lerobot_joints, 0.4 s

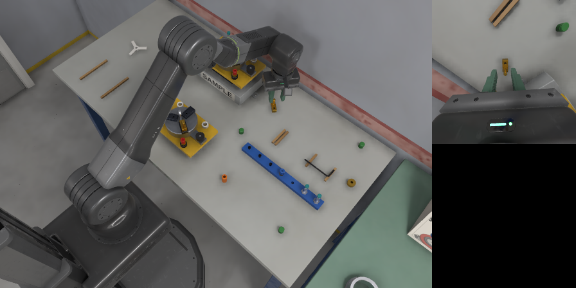R joints 2 59 56 0 65 125, 708 -85 65, 0 0 -100, -80 60 0, 30. Torso joints 487. Base. Camera 34 -464 1068, 35 35 -87, 69 -72 -1
{"j1.pos": 1.7, "j2.pos": 58.6, "j3.pos": 55.8, "j4.pos": 0.0, "j5.pos": 65.3, "j6.pos": 125.2, "grip.pos": 28, "t1.pos": 487.1, "forward.pos": 0.0, "left.pos": 0.0, "turn_left.pos": 0.0}

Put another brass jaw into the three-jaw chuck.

{"j1.pos": 1.3, "j2.pos": 60.3, "j3.pos": 56.8, "j4.pos": -0.5, "j5.pos": 62.9, "j6.pos": 129.9, "grip.pos": 28, "t1.pos": 487.0, "forward.pos": 0.0, "left.pos": 0.0, "turn_left.pos": 0.0}
